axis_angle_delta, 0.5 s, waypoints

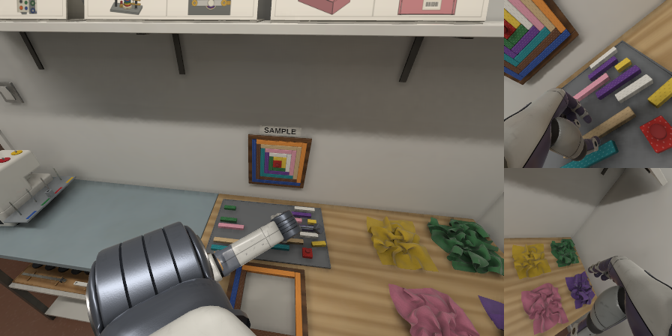R 595 35 522, 0 0 -100, 100 0 0, 96, tips 15 -12 123, 21 106 124, 4 106 125, -13 107 122, -28 104 102. L 474 460 42, 2 3 -100, -60 -80 -4, 13, tips 15 -27 125, 15 -67 125, 7 -44 74, -10 -40 66, -22 -39 60. Base. Camera 95 75 739, 42 70 -58, 86 -52 0

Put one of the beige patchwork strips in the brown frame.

right position: 0.0 0.0 0.0
left position: -0.5 0.3 -0.9; rotation: 0.61 -0.38 0.69 0.7; gripper: 1.3; thumb: 0.0 0.0 0.0; index: 0.0 0.0 0.0; middle: 0.0 0.1 -0.1; ring: 0.0 0.0 0.0; little: 0.0 0.0 0.0
